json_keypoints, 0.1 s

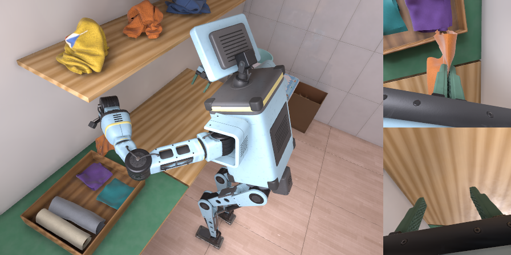R 434 -259 199, 23 28 -93, -97 1 -23, 80. L 577 373 211, 19 0 -98, 91 -38 17, 3. Base. Camera -134 970 1149, 31 -65 -69, -85 -51 10
{"right": {"points": [406.6, -292.9, 311.3, 482.2, -259.5, 211.0, 385.2, -259.0, 187.7]}, "left": {"points": [554.8, 372.8, 329.1, 587.4, 368.5, 213.1, 566.8, 377.1, 209.2]}, "base": [0.0, 0.0, 0.000]}

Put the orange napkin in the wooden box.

{"right": {"points": [398.8, -289.6, 314.7, 475.8, -259.5, 214.0, 377.4, -259.5, 189.8]}, "left": {"points": [557.1, 403.1, 328.0, 592.5, 400.1, 212.7, 569.8, 407.7, 208.1]}, "base": [0.0, 0.2, 0.000]}
